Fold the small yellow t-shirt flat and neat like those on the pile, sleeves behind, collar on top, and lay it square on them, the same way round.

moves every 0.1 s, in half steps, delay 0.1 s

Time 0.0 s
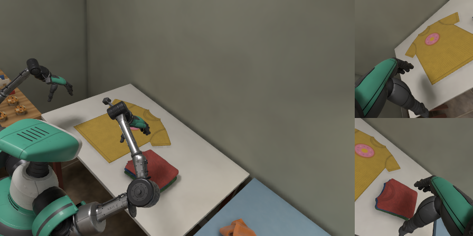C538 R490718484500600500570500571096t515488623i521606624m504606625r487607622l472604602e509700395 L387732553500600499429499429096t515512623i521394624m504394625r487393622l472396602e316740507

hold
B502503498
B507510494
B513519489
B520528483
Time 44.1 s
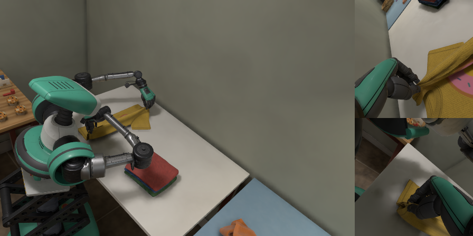C538 R425779548500600500429500570000t514536625i521549625m503552627r487547622l472549609e503738474 L500780622510599510429500570000t516462625i522446626m505450627r487453622l472451609e402742611

R484478514 L482478516e490484502
R482474516 L480474516
R480472516 L480470518
R478472518 L480472518
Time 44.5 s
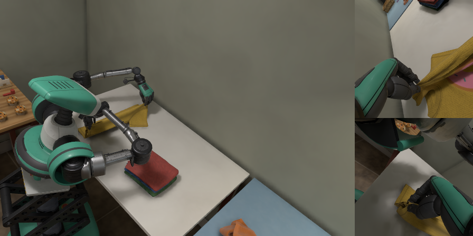C538 R422774552500600500429500570000t514536625i521549625m503552627r487547622l472549609e501735478 L496775625510599510429500570000t516462625i522446626m505450627r487453622l472451609e400739611

R478470520 L478468520
R478470520 L478466522
R476468520 L476466520
R476468520 L478468520
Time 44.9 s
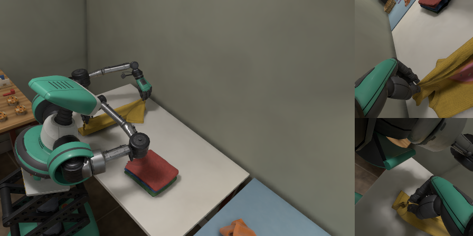C538 R418768556500600500429500570000t514536625i521549625m503552627r487547622l472549609e498732484 L492768630510599509429500570000t516462625i522446626m505450627r487453622l472451609e398737611

R478470520e480464520 L478468520
R480472518e480450514 L478470520
R480472518e480448510 L478472520
R480474516e478454510 L482472516
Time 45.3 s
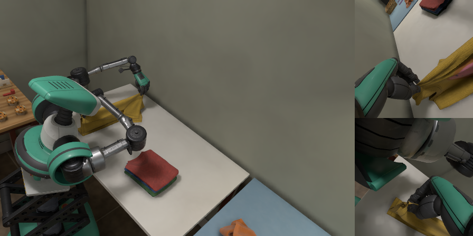C538 R413762560500600500429500570000t514536625i521550625m503552627r487547622l472549609e493725488 L487762634510599509429500570000t516462625i522446626m505450627r487453622l472451609e397735612

R484476514e480458506 L482474514
R486478512e482464504 L486478514
R488482510e484470504 L488482510
R492490506 L494490506
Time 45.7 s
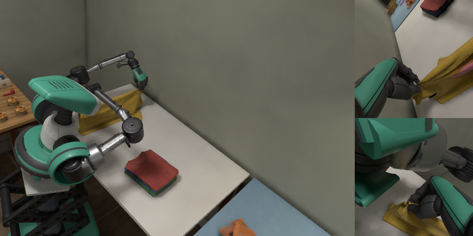C538 R410757564500600500429500570000t514536625i521550625m503552627r487547622l472549609e489716490 L484756638510599509429500570000t516462625i522446626m505450627r487453622l472451609e396732612

hold
L500496500
hold
hold
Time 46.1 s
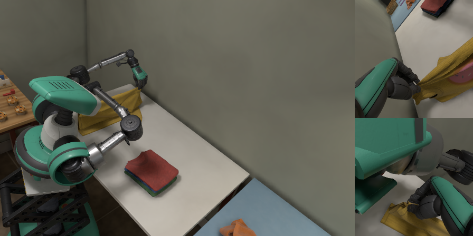C538 R409756565500600500429500570000t514536625i521550625m503552627r487547622l472549609e488714491 L483755639510599509429500570000t516462625i522446626m505450627r487453622l472451609e397732612

hold
hold
hold
hold
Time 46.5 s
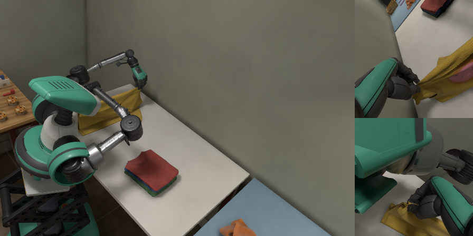C538 R409756565500600500429500570000t514536625i521550625m503552627r487547622l472549609e488714491 L483755639510599510429500570000t516462625i522446626m505450627r487453622l472451609e396732612

hold
hold
hold
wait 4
R494500504502500502500e496494502 L494502504502500502500
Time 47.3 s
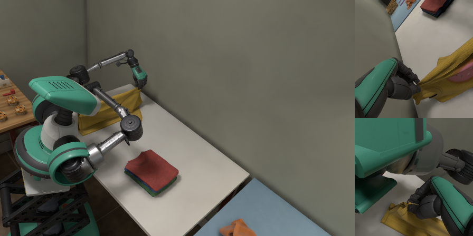C538 R409756565500600500429500570000t514536625i521550625m503552627r487547622l472549609e488714491 L483755639510599510429500570000t516462625i522446626m505450627r487453622l472451609e396732612

R488502510e492492504 L490506510
R488506510504500504500e492488502 L490508510504500502500
R492508506504500504500e500492496 L492512506504500504500
R500512500504500504500e508504494 L500514498504498504500
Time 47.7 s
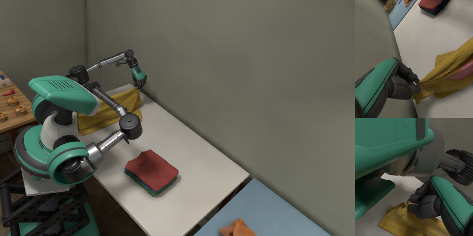C538 R407757567498600502429497570000t514536625i521550625m503552627r487547622l472549609e487712491 L481756641508599512429498570000t516462625i522446626m505450627r487453622l472451609e396732612

R506520494506500506500e518520490 L506522494504498504500
R510524490506500508500e524524486 L510524492504500506500
R512524486506500506500e524524484 L512522488504500506500
R514524484506500506500e524518480 L514520484504500504500
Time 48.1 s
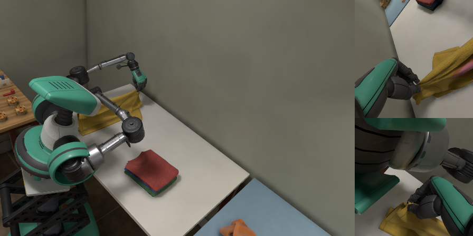C538 R408761566494600506429491570000t514536625i521550625m503552627r487547622l472549609e490715489 L482761640504599515429493570000t516462625i522446626m505450627r487453622l472451609e396733612

R514522482506500506500e526518476 L516520484504498504500
R518520482504500506500e526518474 L520520482506498504500
R520516482504500506500 L522516480506500504500
R522518478506500506500 L520518478504500504500
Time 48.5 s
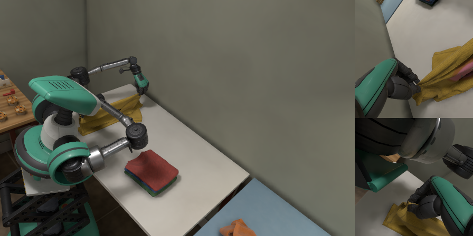C538 R411766562489599510430485570000t514536625i521550625m503552627r487547622l472549609e495719484 L486765636501598518428488569000t516462625i522446626m505450627r487453622l472451609e397734612

R522518478506500506500 L522518478504498504500
R522518480504500506500 L522518480504498504500
R520518480504500506500 L520518480504500504500
R518516480504500504500 L520516482504500504500
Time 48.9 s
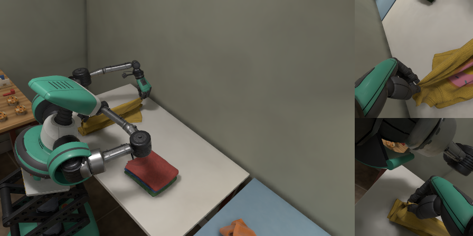C538 R416769558485598514431479569000t514536625i521550626m503552627r487547622l472549609e500723477 L490770632498598521428484568000t516462625i522446626m505450627r487453622l472451609e400735611

R518516480504500504500 L520514482504500504500
R518516482504500504500 L518514482504498504500
R518516484504500504500 L516514482
R516514484502500504500 L514514484502500502500
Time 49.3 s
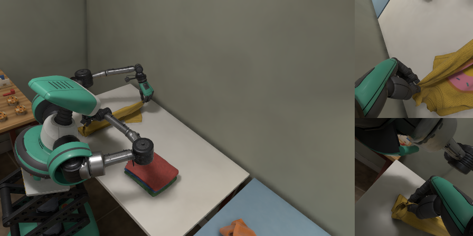C538 R420773554482597518431475568000t514536625i521550626m503552627r487547622l472549609e504728470 L494773628495597524428480567000t516462625i522446626m505450627r487453622l472451609e403736610

R514512486502500504500e510508476 L514512488502500502500e512496498
R510512486502500502500 L512510488502500502500
R510508490504500502500 L510508490502500502500
R506504494 L506504494
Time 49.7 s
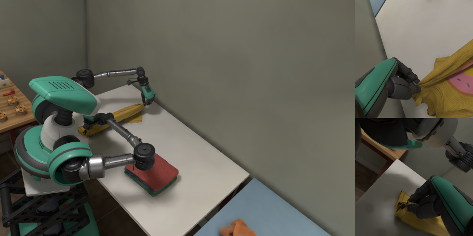C538 R422776551480596520432472568000t514536625i521550626m503553627r487547622l472549609e506730465 L497776625493596526429478566000t516462625i522446626m505450627r487453622l472451609e405736609

hold
hold
hold
hold
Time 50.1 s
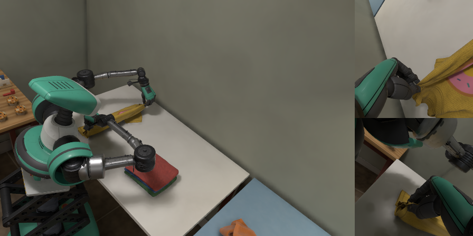C538 R423776551479596521432471567000t514536625i521550626m503553627r487547622l472549609e507731463 L497776625493596526429477566000t516462625i522446626m505450627r487453622l472451609e406736609

hold
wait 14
R504504494 L506504494502500502500
R510508490502500502500 L510508490
R514510486502500504500 L514510486502500502500
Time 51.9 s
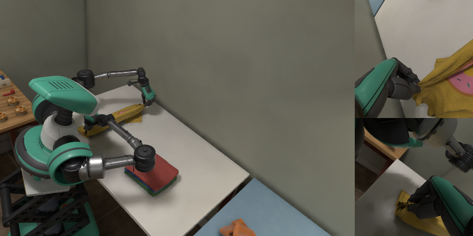C538 R423777550479596521432471567000t514536625i521550626m503553627r487547622l472549609e507731463 L497777624493596526429477566000t516462625i522446626m505450627r487453622l472451609e406736609

R514512486504500504500 L514512486502498502500
R514516484504500504500 L516514484504498502500
R516516484 L516516484504500504500
R518518482502500504500 L518518482
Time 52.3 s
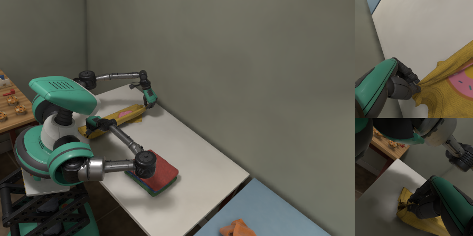C538 R426779547477594523433467567000t514536625i521550626m503553627r487547622l472549609e508735457 L500779621491596528429474565000t516462625i522446626m505450627r487453622l472451609e409737608

R518520482504500504500 L520520482502500504500
R518520482504500504500 L518520482504498504500
R518518482504500504500 L518518482
R516520482504500506500 L518520482504500502500
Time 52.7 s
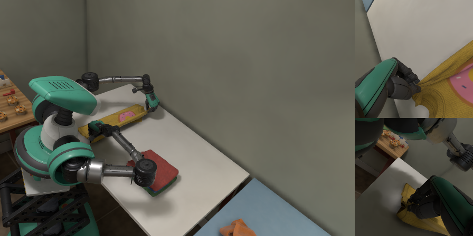C538 R430783544474593526434464566000t514536625i521550626m503553627r487547622l472549609e509740450 L504784618488595530429471564000t516462625i522446626m505450627r487453622l472451609e413738606

R516520482504500506500 L518520484504500504500
R518520484504500504500 L516520484504500504500
R516520484504500504500 L516520484504500504500
R514520486 L514518486
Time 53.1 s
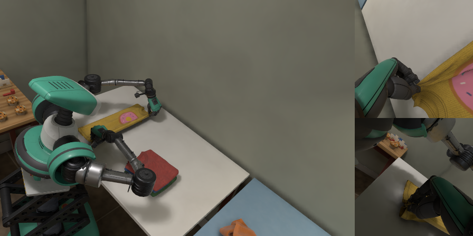C538 R434788540471591529435459564000t514536625i521550626m503553627r487548622l472549609e509746442 L508788614486593533430467563000t516462625i522446626m505450627r487453622l472451609e417739604

R512520486502500502500 L514516486
R510516488 L512516490502498500500
R510514490 L510514490
R506508494500498500500 L504508494
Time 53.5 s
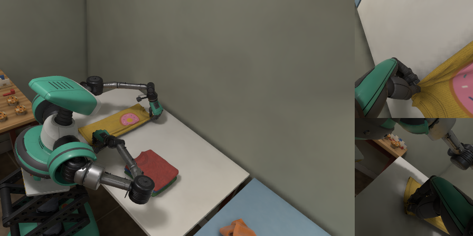C538 R436792537469590531436457564000t514536625i521550626m503553627r487548622l472549609e508751436 L511792611484593534430465562000t516462625i522446626m505450627r487453622l472451609e421740602

hold
R500500500500500500500
hold
hold
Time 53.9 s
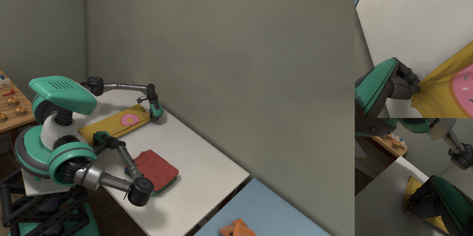C538 R437793537469590531436456563000t514536625i521550626m503553627r487548622l472549609e508752434 L511793610484593534430465562000t516462625i522446626m505450627r487453622l472451609e421741602

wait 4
L500498500500500502500
hold
hold
hold
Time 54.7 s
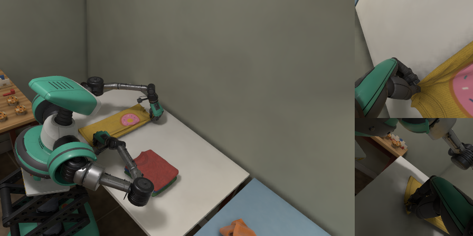C538 R437793537469590531436457563000t514536625i521550626m503553627r487548622l472549609e508752434 L511793610484593534430465562000t516462625i522446626m505450627r487453622l472451609e421741601

hold
hold
hold
L500500500
hold
hold
hold
hold
hold
hold
hold
hold
hold
hold
hold
hold
hold
hold
hold
hold
hold
hold
hold
hold
hold
hold
hold
hold
hold
hold
hold
hold
hold
hold
hold
hold
hold
hold
hold
hold
hold
hold
hold
hold
hold
hold
hold
hold
hold
hold
hold
hold
hold
Rt507545475
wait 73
Rt506543477i497476488m502486492r500501500l500501500 L500498500t505457476i497522489m501514492r500499500l500499500
R500498500t504524490i499492496m501499497r499512502l497509502 Lt502477489i498507496m499499497r499488502l497490502e500492500
R500498498t501493499i500518501m501518499r498530502l498527502 L502498498t500510499i499485500m500481500r497470503l497475503
R500498498t501474499i500533500m501529499r500533499l500530500 L502498498t499529500i500475500m501466500r498464501l500469500
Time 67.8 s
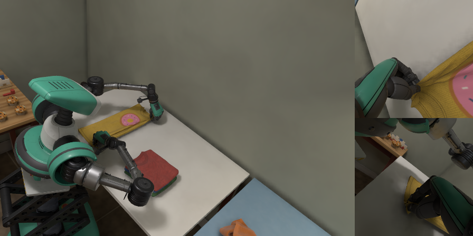C538 R437793537469590531436457563001t514538625i521553626m503555626r487555623l470555611e508752434 L511793611484592534430464562000t516460624i521444626m503448626r487445623l471444611e422740601

R500498498t501467500i499530499m501525499r501523498l502523498 L502498498t499535500i500476499m501470499r501477498l502477498
Rt500478500m500516499r502511498l501512498 L500496498t499522499i500482499m501483498r503490497l502490498
R502498498t500484500i500505499m500506500l502507499 L500494498t500507499m500495499l501494498
R504498496498500498500t500485500m500502500e502488498 L502494498498500498500i500495500l501496499
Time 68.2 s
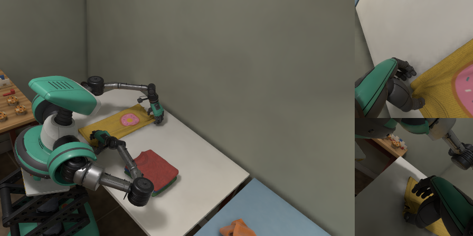C538 R437792536469590531436457563052t515517624i521584625m504584625r487585622l471584610e508751434 L511792610484593534430465562060t515492624i521417625m504415625r487416622l472417610e422740601

R504496496t500486499 L504492498
R502494496498500498500t500488499 L504492498498500498500i500501500
R502494496498500498500 L504492496498502498500i500501500
R504492498498500498500t500495500 L502490496498502496500
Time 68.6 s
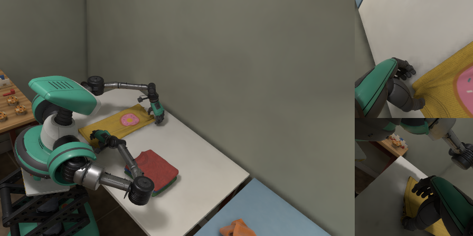C538 R438791535471591529435459564066t515504623i521584625m504585625r488585622l472587610e508749434 L512791610485593533430466563061t515491624i521415625m504415625r488415622l472413609e422739601

R502484498496500496500t500499501 L500484498496500494500
R500478500492500492500t500506501 L500476500492500492500
R500476500490500490500t500508501 L500474500492502490500
R500476500490500488500 L500476500492502490500
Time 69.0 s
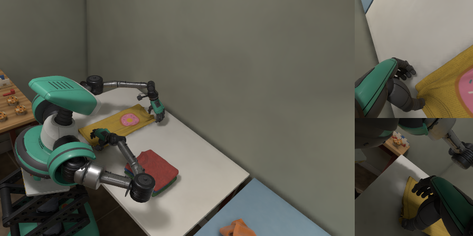C538 R439787535474593525434464566065t515504624i521584625m504585625r488585622l473587610e509745435 L513787609490595529429473565061t515491624i521415625m504415625r488415622l472413609e421739602

R500476500490500488500 L500476498492502492500
R500476498490500490500t500502500 L500476498490502492500
R502474498490500490500t500501500e500462518 L498476500490502490500
R500476500492500490500e500462518 L498478500492502490500
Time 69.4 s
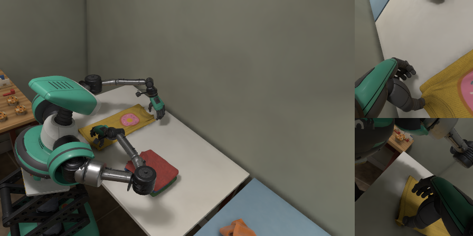C538 R439782534482597518432475568061t515509625i521584625m504585625r488585622l473587610e509738439 L513782608496597523428482567061t515491624i521415625m504415625r488415622l472413609e418739603

R498486500 L500486498
R500496500498500498500 L500496498498500498500
hold
R500498500
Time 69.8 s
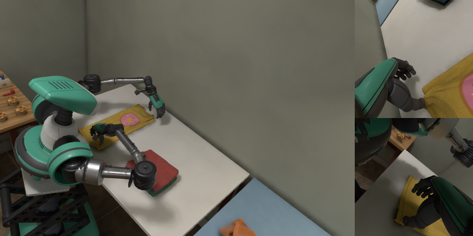C538 R439780534485598515431479569061t515509625i521584625m504585625r488585622l473587610e509733441 L513780608500598520428486568061t515491624i521415625m504415625r488415622l472413609e416739605

hold
hold
R504496504498506500500t500496500i500505500m500504500r500504500l500504499 L486496508498506500500t500504500i500496500m500496500r500495500l501498500
R512494508496514500500 L474494516498510500500
R514490510494518498500 L464492524496514498500
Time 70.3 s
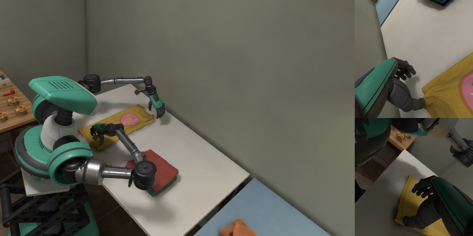C538 R439780534486598515431479569061t515509625i521585625m504585625r488586622l472588609e509733442 L513780608500598519429487569061t515492624i521415625m504415625r488415622l472413609e416739605

R516490512494520498500 L460492524496516498500l499498499
R518488514494524498500t500499500m500501500 L458490524496516498500
R520488516494526496500 L454490522496518500500e472496510
R520488518494526496500 L450490522494520500500l500499500e472494510
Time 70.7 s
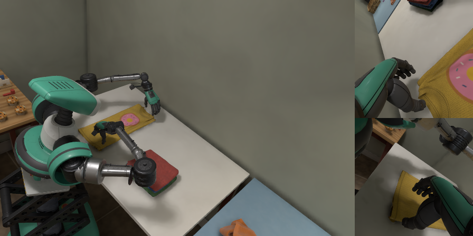C538 R443778537488599512443484581069t515505625i521589625m504589625r488589622l472591609e509728442 L505778614504599516437490577069t515495624i521411625m504411625r488411622l473410608e410740608

R520490518492528496500 L450490522494522498500
R520492520492530498500 L448492522494522498500
R522492524492530498500e490464520 L448492520494522498500
R524494526492530496500e492470522 L448494514492524498500
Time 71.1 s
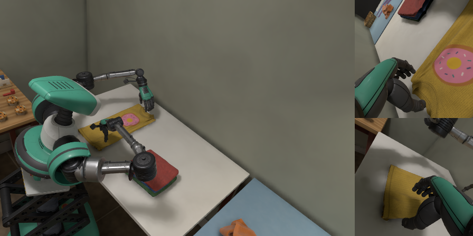C538 R448776541493599508461489591070t515504625i521589625m504589625r488589622l472591609e508722445 L494776619507599511450494587069t515495624i521411625m504411625r488411622l472408608e404740610

R524496526494532496500e490476526 L450494510492526498500
R524500528496534498500e492484526 L452496506494526498500
R526500528496532498500e492482524 L456498500494526500500
R524500530498532498500 L456498494494528500500
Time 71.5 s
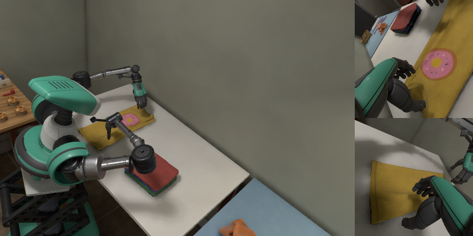C538 R454775546496600505484495598070t515504625i521589625m504589625r488589622l472591609e506717450 L484775621511599504467500595069t515495624i521411625m504411625r488411622l472409608e399740611

R524500532498534498500 L458498488498532500500
R524502534498534498500 L456500482498534500500
R524502536498532498500 L454502480498534500500
R524504536498532498500 L452502476498534500500
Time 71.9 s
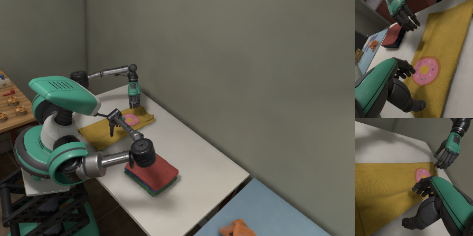C538 R459775553497600503508497600070t515504625i521589625m504589625r488589622l472591609e505714456 L474775619512599499490502599069t515495624i521411625m504411625r488411622l472409608e395741612

R524504534498534498500 L452502474498534500500
R524502534498532498500e484486536 L454504472498534500500
R522502532498532498500 L456504470500534500500
R520504530498530498500 L458504470500532500500
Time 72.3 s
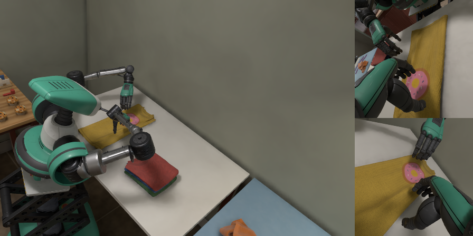C538 R465776561499600502532499595070t515504625i521589625m504589625r488589622l472591609e502712464 L464776614512599495515503599069t515495624i521411625m504411625r488411622l472409608e389742613

R520506530498530498500 L462506470498530500500
R520508528498526498500 L468506472498530500500e486496502
R518510526498524498500 L472506472498528500500
R518516522500520500500 L476512474500522500500
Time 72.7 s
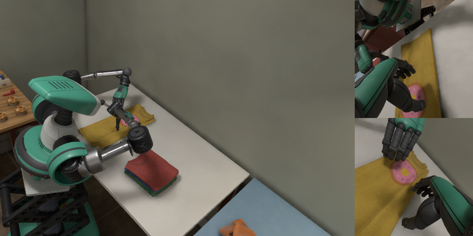C538 R470777567500600500552500586070t515504625i521589625m504589625r488589622l472591609e499712472 L455777608511599492538504592069t515495624i521411625m504411625r488411622l472409608e385742613

R516522522502516500500 L478520476500518500500
R514530518500514500500e488508526 L482528478500516500500
R512532516500514500500 L486534480502514498500
R510528516500514498500 L488534482502512498500
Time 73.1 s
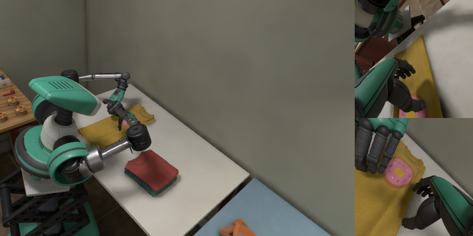C538 R473782571500600500563501578070t515504625i521589625m504589625r488589622l472591609e497714478 L451781603510599490551503586069t515495624i521411625m504411625r488411622l472409608e381743613

R510524512500510498500 L488530486500510500500
R506514508502506500500 L494518492500506500500
L498506496
hold
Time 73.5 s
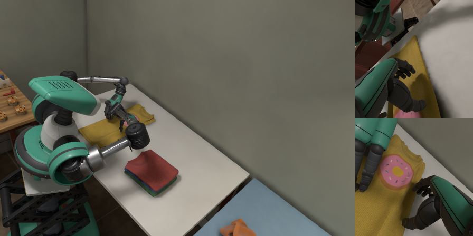C538 R475787574500600500568500573070t515504625i521589625m504589625r488589622l472591609e495716482 L448787600510599490558502582069t515495624i521411625m504411625r488411622l472409608e379745613

hold
R496508500 L500508498
R490516502 L498518494
R488522502 L498522494
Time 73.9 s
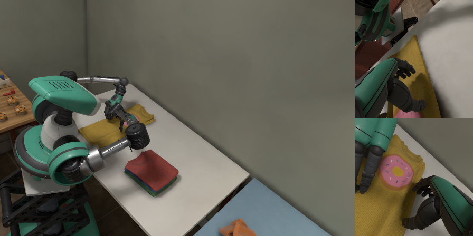C538 R475788574500600500569500573070t515504625i521589625m504589625r488589622l472591609e495717482 L448788600510599490557502582069t515495624i521411625m504411625r488411622l472409608e379745613

R490520502 L498520494
R494516500 L498516496
R496512500 L498514498
R498510500 L500512500
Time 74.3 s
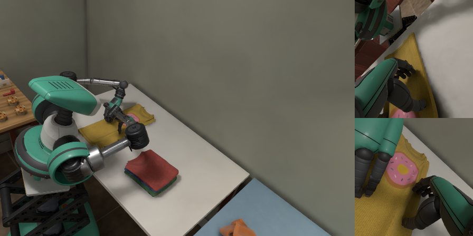C538 R473792575500600500569500573070t515504625i521589625m504589625r488589622l472591609e495719484 L448793598510599490557502582069t515495624i521411625m504411625r488411622l472409608e379746613

R500508500 L500510500
R500506498 L500506500
hold
hold
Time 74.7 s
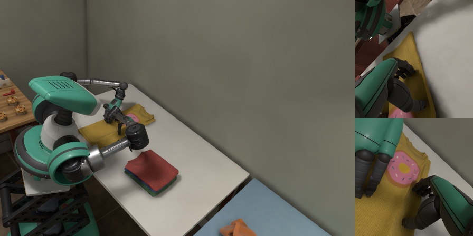C538 R473794575500600500568500573070t515504625i521589625m504589625r488589622l472591609e495720484 L448795598510599490557502582069t515495624i521411625m504411625r488411622l472409608e379747613

hold
Li500499500
R502502500t500504500i500494500m500495500r500496500l500496501 L500502500t500494500i500505500m500505500r500505500l500507501
R502504502 L500504502
R502506502t500504500i500495500m500495500r500496500l500495500 L502506502t500494500i500506500m500505500r500505500l500506500
R502506502t500504500i500495500m500495500r500495500l500496500 L504506504t501494500i500506500m500505500r500505500l500504500
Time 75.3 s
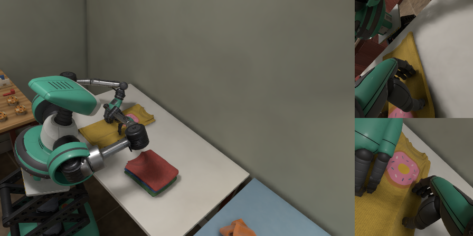C538 R473794575500600501569499573064t515506624i521585625m504586625r488586622l472587610e495720484 L448795599510599490557502582062t514492624i521414625m504416625r488415622l473415609e379747613

R504506504t500504500i500495500m500495500r500495500l500496500 L504504504m500505500r500505500l500504500
R504506504t500504500i500495500m500495500r500495500l500496500 L506504504t501495500i500505500m500505500r500505500l500505500
R504504504t500505500i500495500m500495500r500495500l500496500 L506506506t500495500i500505500m500505500r500505500l500504500
R504506504i500495500m500495500r500495500l500496500 L504506506t500495500i500505500m500505500r500505500l500504500
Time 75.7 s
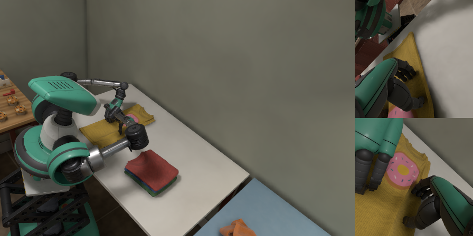C538 R474794576500600501568499573057t515509624i521580625m504580625r488580622l473581609e495720485 L449795599510599490557502582052t515487624i521418625m504421625r488421622l473421609e380747613

R504506504t500505500i500495500m500496500r500495500l500496500 L504504506t500495500i500505500m500505500r500505500l500505500
R504506504t501505500i500495500m500496500r500495500l500496500 L504506506i500505500m500505500r500505500
R504506504t501505500i500495500m500496500r500495500l500496500 L506506506t500496500i500505500m500505500r500505500l500505500
R504506504t500505500i500495500m500496500r500494500l500496500 L506506506t500496500i500505500m500505500r500505500l500505500
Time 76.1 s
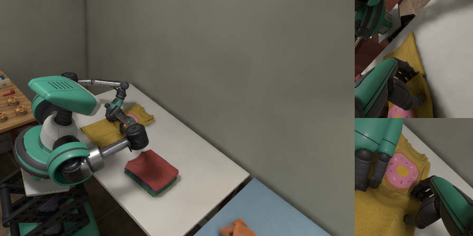C538 R475794577500600501569499573047t515512624i521575625m504575625r488573622l472576609e495721485 L449795600510599490557502582043t515483624i520422625m504427625r488428622l473427609e380747613

R504506504t500506500i500495500m500496500r500494500l500496500 L506506506t500496500m500505500r500505500l500505500
R504506504i500495500m500496501r500494500l500495500e496496504 L504506506i501504500m500505500r500505500l500505500
R504506506t500506500i500495500m500496501r500494500l500495500 L504506506t500497501i501504501m500505500r500505500l500505500
R504506506t500506500i500495500m500496500r500494500l500495500 L506506506t500497501i500504501m500506500r500505500l500505500
